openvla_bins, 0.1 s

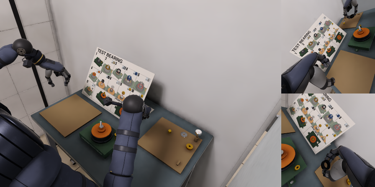R -20 128 814, -5 78 62, 27 -59 76, 27, tips 15 25 124, 24 67 126, 6 66 125, -10 42 56, -22 41 51. L -404 -50 926, -6 79 62, -94 17 -30, 43, tips 15 -18 124, 24 -76 125, 7 -75 125, -10 -40 66, -21 -39 59. Base. Camera 1568, 6 -79 -62

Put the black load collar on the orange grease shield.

107 121 125 128 128 128 31 128 128 128 128 128 128 128 128 128 127 130 127 128 128 128 128 128 128 128 128 128 113 128 128 128 128 128 128 128 128 128 128 128 128 128 128 128 128 128 128
